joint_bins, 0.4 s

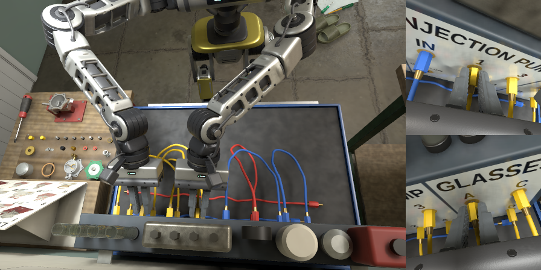R joints 119 37 -123 83 74 -48 -118, 660 -246 144, 73 -7 -68, -9 -100 0, 15. L joints 103 -13 -105 38 79 -52 -119, 673 -114 143, 71 -20 -67, -9 -98 20, 15. Torso joints 427. Base. Camera 735 -30 748, -38 -10 -92, 4 99 -12

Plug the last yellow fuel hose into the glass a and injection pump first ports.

131 132 128 136 124 126 133 0 133 135 126 147 123 126 141 0 128 128 128 128
